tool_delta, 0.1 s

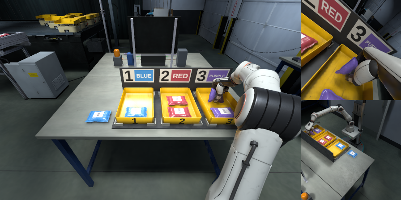R 433 525 692, 1 100 0, 0 0 100, 2, tips 21 48 178, 23 80 179, 9 62 100, -14 58 91, -30 56 82. Base. Head 0 38. Camera 568, 0 62 79, 100 0 0

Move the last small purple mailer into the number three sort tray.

R501500500500500500498t500506499i500495499m500500502r500500501l501500500 B500500500 E500501
